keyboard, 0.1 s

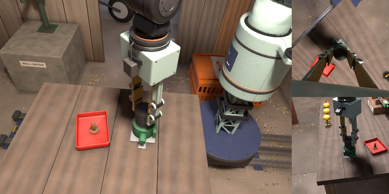R 23 513 433, 0 100 0, 63 0 -78, 56. Camera 620, 4 73 69, 100 -5 0

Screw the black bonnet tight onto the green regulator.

> e9 x13
